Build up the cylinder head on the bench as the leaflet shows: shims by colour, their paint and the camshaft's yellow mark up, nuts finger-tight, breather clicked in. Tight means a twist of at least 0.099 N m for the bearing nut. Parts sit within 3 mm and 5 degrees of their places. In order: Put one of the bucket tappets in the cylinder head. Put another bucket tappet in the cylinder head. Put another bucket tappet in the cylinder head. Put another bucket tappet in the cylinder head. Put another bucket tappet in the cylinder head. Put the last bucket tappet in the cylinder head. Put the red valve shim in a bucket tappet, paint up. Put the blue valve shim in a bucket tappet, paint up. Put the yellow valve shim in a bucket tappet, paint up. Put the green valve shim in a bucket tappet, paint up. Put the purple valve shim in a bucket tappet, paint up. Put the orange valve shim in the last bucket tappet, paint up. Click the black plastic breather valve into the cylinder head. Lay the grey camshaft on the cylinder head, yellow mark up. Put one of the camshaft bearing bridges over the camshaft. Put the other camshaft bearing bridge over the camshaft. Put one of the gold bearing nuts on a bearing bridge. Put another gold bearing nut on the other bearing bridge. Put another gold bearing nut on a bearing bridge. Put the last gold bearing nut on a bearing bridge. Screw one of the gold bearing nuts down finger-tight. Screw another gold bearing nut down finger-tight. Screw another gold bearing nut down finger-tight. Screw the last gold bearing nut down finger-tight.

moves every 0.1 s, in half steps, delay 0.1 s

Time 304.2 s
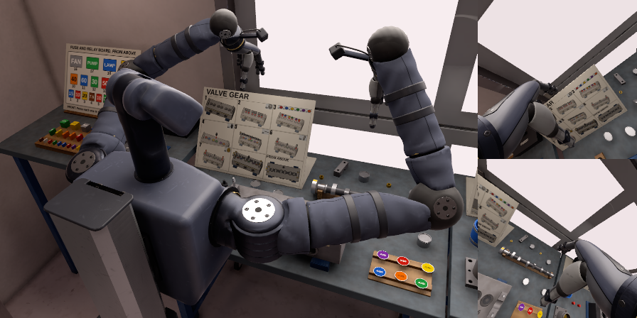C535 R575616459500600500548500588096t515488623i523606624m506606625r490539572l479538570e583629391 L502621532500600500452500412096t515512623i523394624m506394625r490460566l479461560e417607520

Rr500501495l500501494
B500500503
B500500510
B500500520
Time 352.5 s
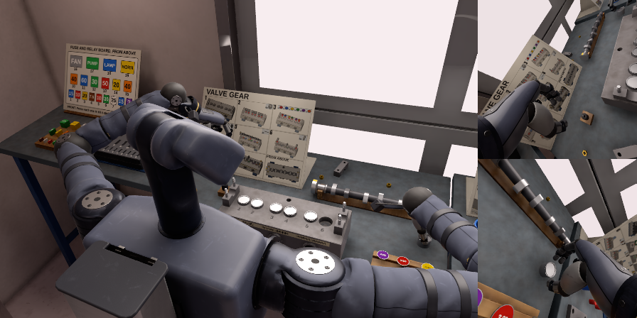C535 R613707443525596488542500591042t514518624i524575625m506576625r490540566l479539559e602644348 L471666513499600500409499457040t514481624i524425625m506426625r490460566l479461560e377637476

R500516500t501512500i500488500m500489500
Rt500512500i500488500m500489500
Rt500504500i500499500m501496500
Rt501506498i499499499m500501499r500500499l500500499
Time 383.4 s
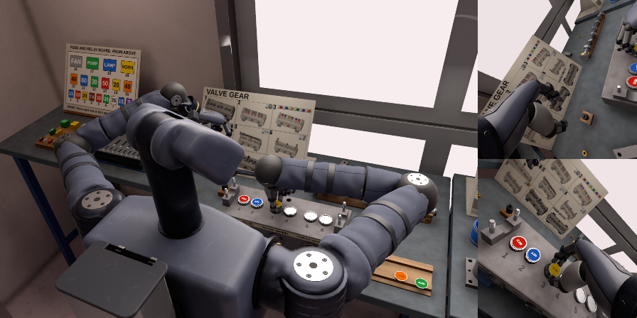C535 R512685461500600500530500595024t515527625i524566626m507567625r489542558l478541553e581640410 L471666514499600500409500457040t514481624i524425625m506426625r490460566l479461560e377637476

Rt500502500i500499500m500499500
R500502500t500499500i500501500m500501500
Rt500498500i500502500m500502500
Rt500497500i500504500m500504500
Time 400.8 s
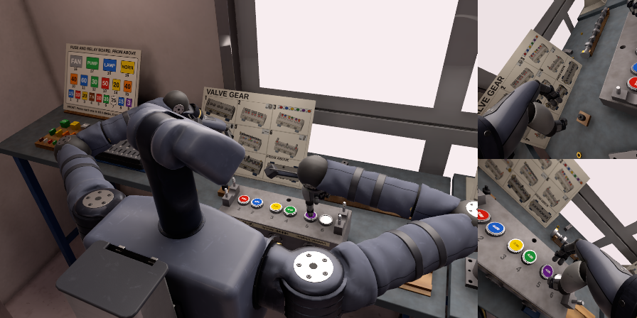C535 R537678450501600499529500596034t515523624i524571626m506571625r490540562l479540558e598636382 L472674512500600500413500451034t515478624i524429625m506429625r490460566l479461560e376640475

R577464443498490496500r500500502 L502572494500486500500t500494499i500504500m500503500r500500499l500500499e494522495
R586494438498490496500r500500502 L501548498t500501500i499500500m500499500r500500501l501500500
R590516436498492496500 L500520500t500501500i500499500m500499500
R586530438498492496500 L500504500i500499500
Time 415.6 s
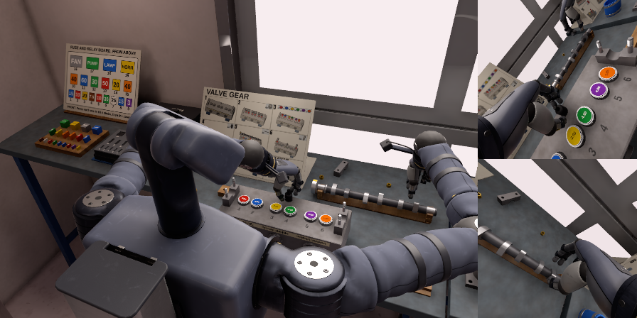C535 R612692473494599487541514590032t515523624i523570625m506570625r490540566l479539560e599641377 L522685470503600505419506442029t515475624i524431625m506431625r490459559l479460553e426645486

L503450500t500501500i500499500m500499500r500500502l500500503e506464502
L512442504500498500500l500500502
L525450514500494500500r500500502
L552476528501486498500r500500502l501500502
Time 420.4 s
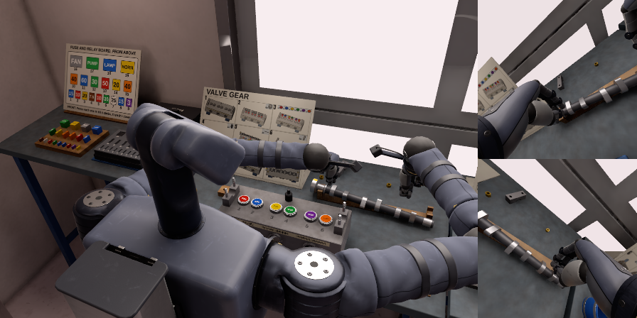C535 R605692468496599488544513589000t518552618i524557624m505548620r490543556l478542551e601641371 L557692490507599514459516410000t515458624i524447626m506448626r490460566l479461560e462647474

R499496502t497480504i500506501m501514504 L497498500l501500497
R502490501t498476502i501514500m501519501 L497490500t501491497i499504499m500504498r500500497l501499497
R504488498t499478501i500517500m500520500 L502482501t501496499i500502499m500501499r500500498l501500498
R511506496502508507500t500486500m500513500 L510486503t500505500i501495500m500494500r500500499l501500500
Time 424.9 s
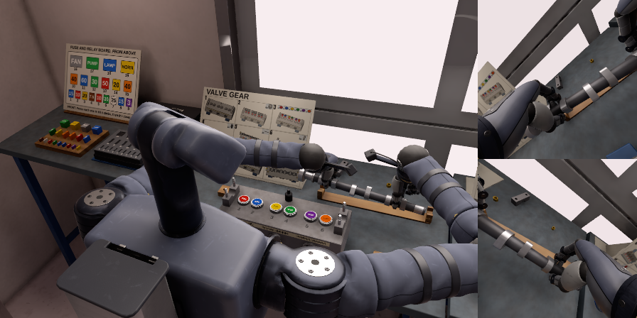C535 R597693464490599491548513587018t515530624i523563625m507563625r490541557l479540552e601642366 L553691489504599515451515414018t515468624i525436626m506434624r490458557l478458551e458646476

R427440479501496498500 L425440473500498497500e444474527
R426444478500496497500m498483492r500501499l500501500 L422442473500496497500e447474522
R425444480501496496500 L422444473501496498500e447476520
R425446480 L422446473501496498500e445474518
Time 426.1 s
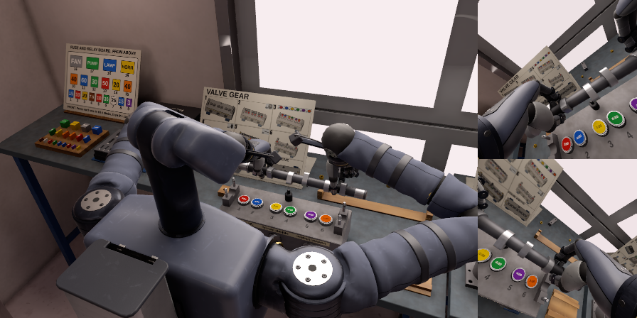C535 R549665451496600494543508590018t514530624i522563625m505563625r490542556l478542551e599630377 L503665472509598519458521412018t515468624i524436626m506434624r490457556l478458551e421630487

R466528489 L464526487500498500500e474508500
R486528495 L485524493e493516499
R498514499500500500500 L498510496e496506502
L500496497e501494498
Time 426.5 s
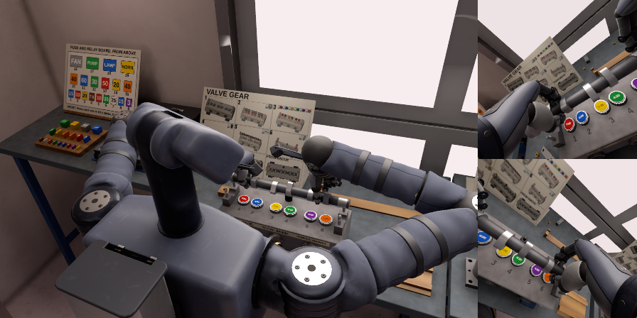C535 R540670448497600494542507591018t514530624i522563625m505563625r490542556l478542551e597631383 L494671470509598519459521411018t515468624i524436626m506435624r490457556l478458551e414630487

Le501492498
hold
R500496497
hold
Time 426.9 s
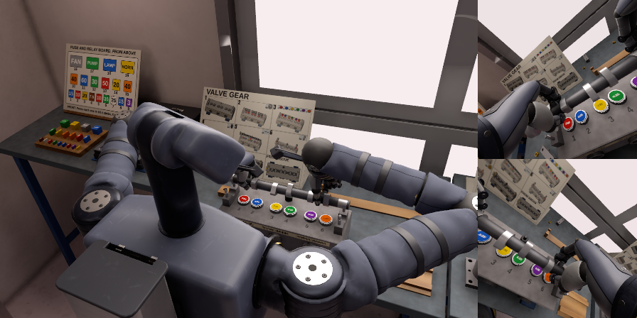C535 R540671449497600494541507591018t514530624i522563625m505563625r490542556l478542551e597631383 L494671470509598519459521411018t515468624i524436626m506435624r490457556l478458551e414630487

hold
hold
R499508494509500495500 L495504494509498495500
R498520493517500491500 L493518492517498491500t506468486i496522492
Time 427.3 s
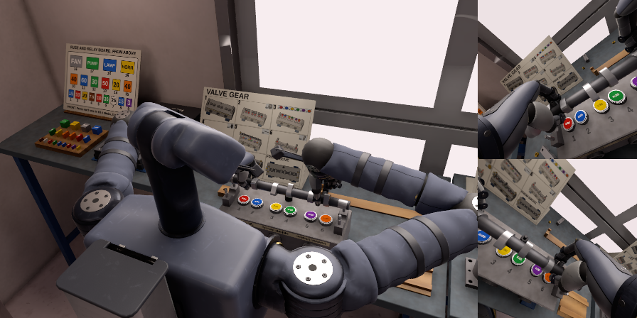C535 R540671449497600495542506591018t514530624i522563625m505563625r490542556l478542551e597631382 L494671470510598520459522411018t515468624i524436626m506434624r490457556l478458551e414630487

R498528493513500493500 L496526492515500494500
R498528496 L498526496
R500526497t504531487i499483494m500482491r499501500 L497524498
R500522497 L497520498
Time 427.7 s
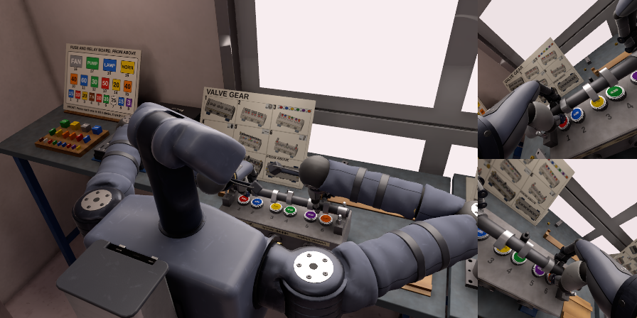C535 R540678448501600502541497591018t514530624i522563625m505563625r490543556l478542551e598635381 L494678469513595528460531414018t515468624i523436626m506435624r490457556l478458551e417634487

R500518497 L497516498e499508502
R498516496 L497512498e502504501
R498512496 L497508498e498508499
R500508497 L497506498e497506500
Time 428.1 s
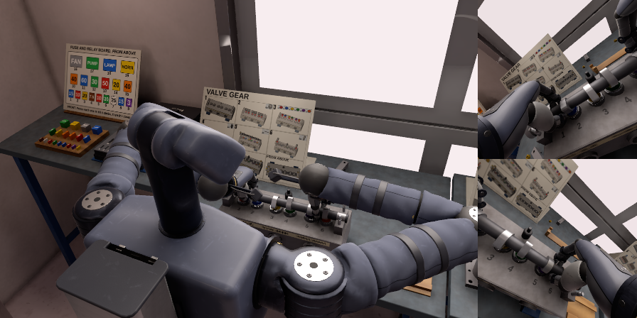C535 R540683448501600502541497591018t515530624i524563625m507563625r489543556l478542551e598638381 L494683469513595528460531414018t515468624i523437626m506435624r490457556l478458551e417637487

hold
R498502496
hold
hold
R498508496t501516495i499492497m499491496 L497504498t503483494i499511496m500504498
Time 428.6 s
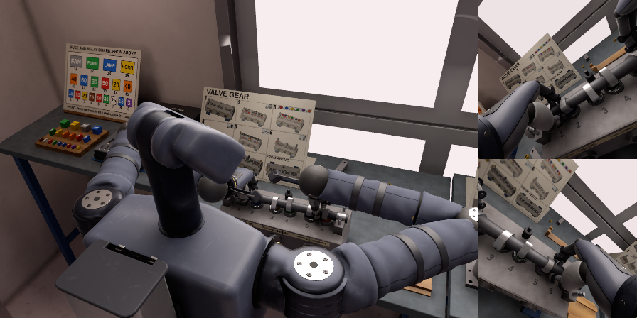C535 R540683448501600503542497591018t515530624i524563625m507563625r489543556l478542551e598639381 L494684469513595528460531414018t515468624i523436626m506435624r490457556l478458551e417638487

Rt500499500i500499500m500499500 Lt500501500i500501500m500501500
Rt500499500i500502500m500501500 Lt500502500i500499500m500499500
R500506497t500497500i500502500m500502500 L498502499t500503500i499498500m500498500
Rt500497500i500503500m500503500 L498500499t500503500i500497500m500496500
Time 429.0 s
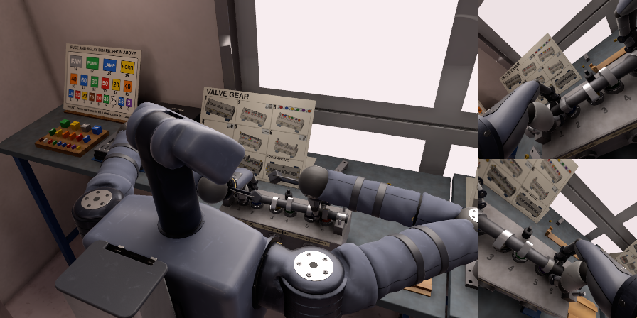C535 R540684448501600503542497591021t515528624i524564626m507564625r489543556l478542551e598639381 L494684469513595528460531414021t515470624i524434627m507434624r490457556l478458551e417638487

R498494499t500496500i500505500m500505500r500499502l500499501 L498496499t500506500i500495499m499494500r500501502l500501501
R498470499m499504500r500500504l501498505 L498478499t500505500i500497499m499494501r500502504l501503503
R504446498i500504499r500499504l500499503 L498458499t500505500i500497499m499493501r500501503l500501504
R526434490500504500500i500501500m499500500r501497504l501498503e509462469 L498444503497496498500t500511500i500491500m500485500r500501506l500501503e493464499
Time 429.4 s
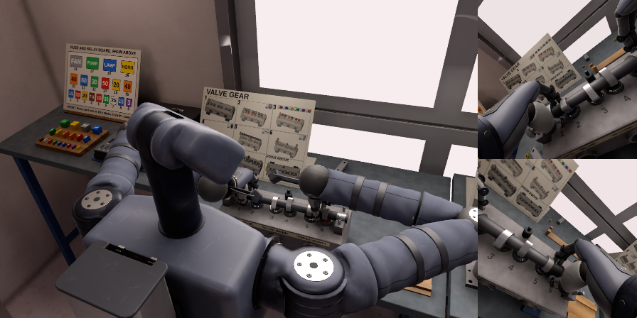C535 R540682448501600502542497591029t515525624i523569626m507569625r490542558l478541553e598638381 L494682469513595528460531414032t515475624i523430626m506427625r490458558l478459552e417637487

R553436478499508502500i500499500m500499500r501497504l501498503e515464441 L495442506492490497500t500518500i500483500m500480500l501501505e488450499
R577450469499510502500t500501500r500499505e518478415 L492448514489484494500t500524500i500477500m500477500r500501505l501501504e481442495
R592464465499512502500 L488456519486478492500m500488500r500500502l501500504e475446493
R598474462497514500500l500500501 L484466528483476492500m500497500r500500502e470458490
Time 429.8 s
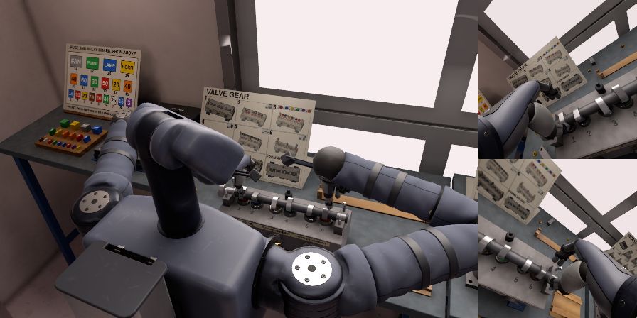C535 R550669444501600502546498589030t515524624i523569625m506569625r490540564l479538557e601632369 L493671471514596524467527410069t515493625i523412626m506406626r490459564l479461558e414628486

R599480460497516500500l500500501 L479474534483476492500m500503500l500500501e461476492
R598488462497514500500l500501501 L475482539485476491500
R597494463498514499500 L474490540485474491500
R582504470498510499500l500501501 L474496540485474491500
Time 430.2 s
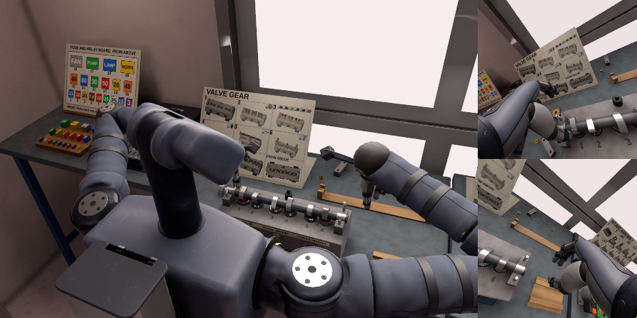C535 R572665436500600501555500583029t515525624i523569625m506569625r490540566l478538559e602632348 L488665477517597515486517403084t515503624i523404626m506403625r490460566l479461560e406622485

R561510476500506500500 L474502540483476492500
R533508487 L474508540483476492500
L474512540486476492500
L477518536491484493500
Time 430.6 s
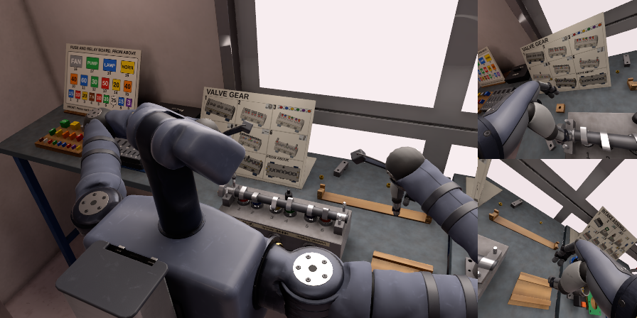C535 R585666430500600500559500580029t515525624i523569625m506569625r490540566l478539559e600634337 L483665485521597506505505400084t515503624i523404626m506404625r490460566l479461560e398625483

L482520529495492496500
L491512515
L496504505
hold
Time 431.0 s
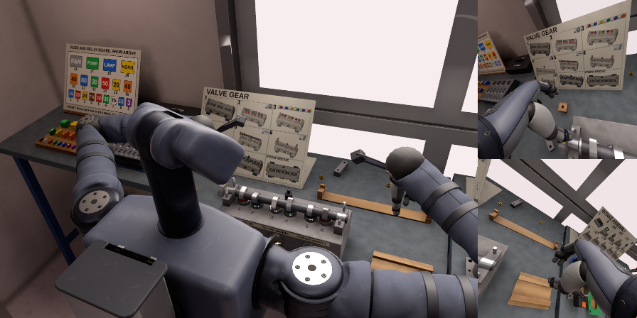C535 R585666431500600500559500580029t515525624i523569625m506569625r490540566l478539559e600634337 L479669492524597503513500401084t515503624i523404626m506404625r490460566l479461560e392629482

hold
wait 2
R499498502
hold
hold
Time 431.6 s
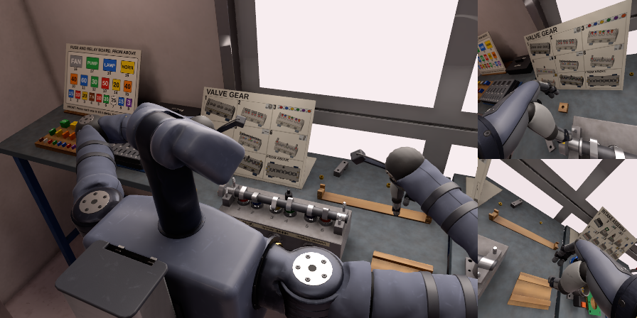C535 R585666431500600500559500580029t515525624i523569625m506569625r490540566l478539559e600634337 L479669492524597504513500401084t515503624i523404626m506404625r490460566l479461560e392629482

hold
B499500505
B495500519
R499500502 L497500500 B490500537
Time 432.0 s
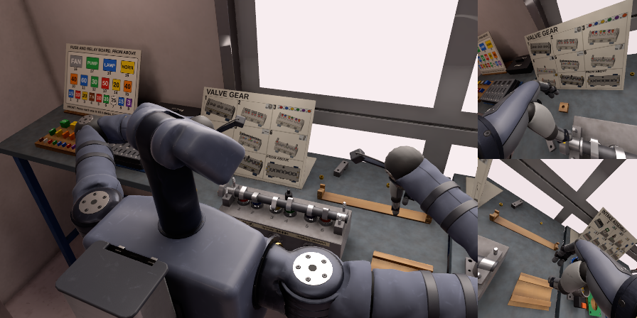C535 R584666432500600500559500581029t515525624i523569625m506569625r490540566l478539559e600634337 L478669491524597504514500401084t515503624i523404626m506404625r490460566l479461560e392629482

B486499551
R494496501 B485499555
L497500498 B487499549
B491500533
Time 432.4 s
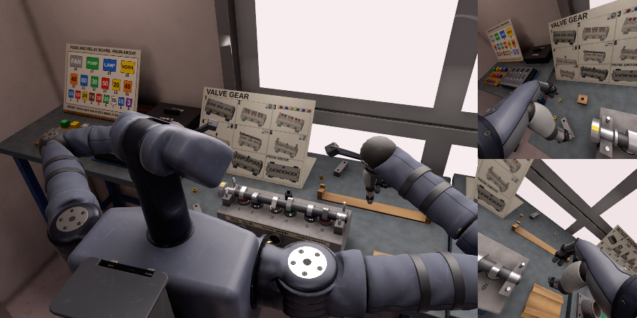C535 R570666444500600500546500589029t515525624i523569625m506569625r490540566l478539559e601634352 L456669487523597508529500404084t515503624i523404626m506404625r490460566l479461560e374629466

L504500501 B496500514
R506502499 L506500502
hold
hold
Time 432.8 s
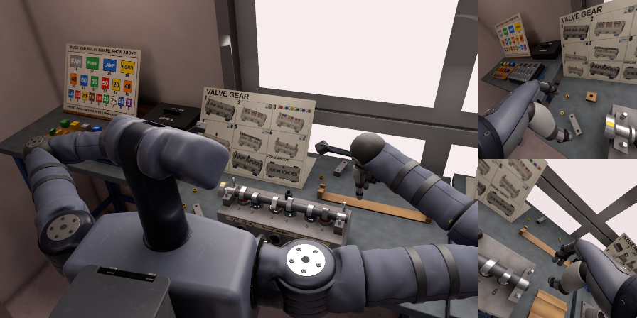C535 R567666447500600500542500591029t515525624i523569625m506569625r490540566l478539559e600634358 L451669485523597508533500406084t515503624i523404626m506404625r490460566l479461560e367629458

hold
R502508524502502501500t500495500i500505500m500505500 L498488499
R506518550502504504500t500487500i500513500m500513500 L500484500
R510526576504506505500t500479500i500520500m500520500 L502512501
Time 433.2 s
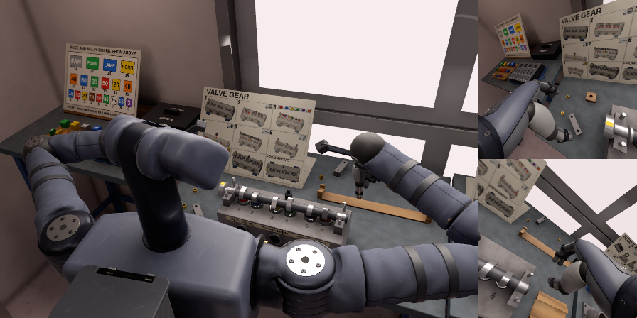C535 R567667450499600501543499590034t515522624i523572625m506572625r490540566l478539559e600634360 L451667485523597509533501405084t515503624i523404626m506404625r490460566l479461560e367628459

R512532590505506506500t500477500i500522500m500522500 L500548503
R509534596505506506500 L499576502
R509534596505508506500 L500590500
R511534597505508506500e483510571 L500594500e499538502
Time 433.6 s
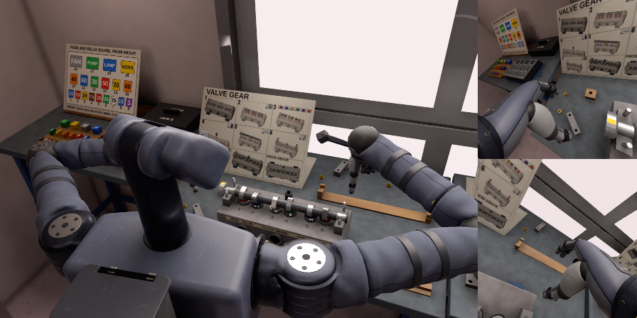C535 R569674470494600503547500588082t514498624i524596626m506595626r490540566l478539559e599636373 L451679485523597508533500406084t515503624i523404626m506404625r490460566l479461560e367633459

R512534595505508506500e480510568 L501590498
R512534595507508508500e476510570 L500572500
R512536595508508506500e473516568 L498554499
R512534595506508505500 L498530499
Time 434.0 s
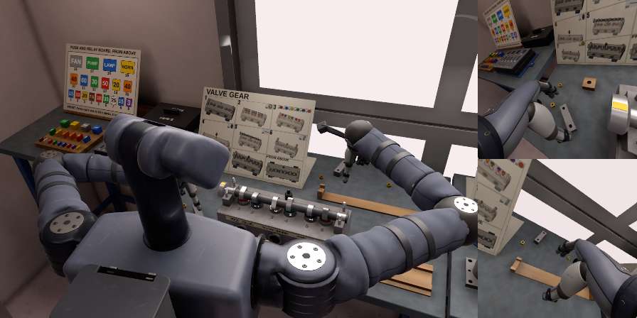C535 R571682491489599507552500585084t514497624i524596625m506596625r490540566l478539559e595639389 L451696485523597508533500405084t515503624i523404626m506404625r490460566l479461560e368641459

R511534594505508506500
R511534594507508508500
R511536594508508506500
R511538594506508505500
